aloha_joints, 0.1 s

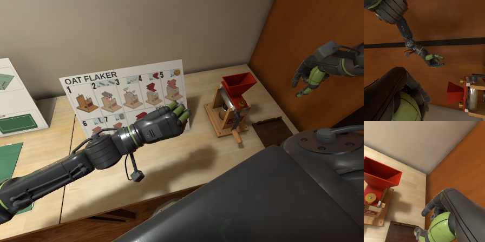R joints 47 147 -67 136 -92 31 -137, 215 -508 1080, 1 3 -100, 84 -54 -1, 13, tips 15 27 124, 15 67 125, 6 44 75, -10 40 66, -22 39 60. L joints 56 26 -85 121 14 -2 -6, 310 -172 1064, 47 -83 -31, 63 56 -54, 0, tips 21 -44 80, 17 -48 125, 6 -44 74, -10 -40 66, -23 -39 60. Torso joints 464. Base. Head -29 56. Camera 81 -37 1420, 49 -27 -83, -49 -87 0
[0.985, 0.462, -1.490, 2.105, 0.241, -0.026, -0.113, 0.00, 0.021, -0.044, 0.080, 0.017, -0.048, 0.125, 0.006, -0.044, 0.074, -0.010, -0.040, 0.066, -0.023, -0.039, 0.060, 0.822, 2.559, -1.171, 2.377, -1.612, 0.540, -2.389, 0.14, 0.015, 0.027, 0.124, 0.015, 0.067, 0.125, 0.006, 0.044, 0.075, -0.010, 0.040, 0.066, -0.022, 0.039, 0.060, 0.464, 0.000, 0.000, 0.000, -0.507, 0.979]

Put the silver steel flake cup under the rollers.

[0.985, 0.462, -1.489, 2.105, 0.241, -0.027, -0.113, 0.00, 0.021, -0.044, 0.080, 0.016, -0.049, 0.125, 0.006, -0.043, 0.075, -0.010, -0.040, 0.066, -0.023, -0.038, 0.061, 0.850, 2.552, -1.119, 2.376, -1.620, 0.627, -2.349, 0.13, 0.015, 0.027, 0.124, 0.015, 0.067, 0.125, 0.006, 0.044, 0.074, -0.010, 0.040, 0.067, -0.021, 0.039, 0.059, 0.464, 0.000, 0.000, 0.000, -0.507, 0.979]
